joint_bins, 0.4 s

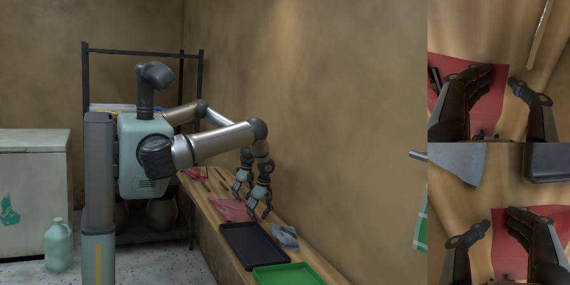R joints 107 -4 -127 74 -57 29 -10, 561 23 18, -6 0 -100, -100 -1 6, 30, tips 0 -24 144, 23 23 146, 0 23 146, -23 23 146. L joints 106 33 -125 88 -66 17 -36, 573 247 18, -5 -1 -100, 100 1 -5, 31, tips 0 25 144, 23 -23 146, 0 -23 146, -23 -23 146. Torso joints 710. Base. Camera -109 -1334 691, 30 93 -23, 95 -29 6

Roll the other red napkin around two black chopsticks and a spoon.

128 129 129 132 128 126 130 39 128 130 128 128 127 128 128 126 128 128 127 128 130 128 124 132 131 128 131 37 128 126 128 128 130 128 128 130 128 128 129 128 129 128 128 128
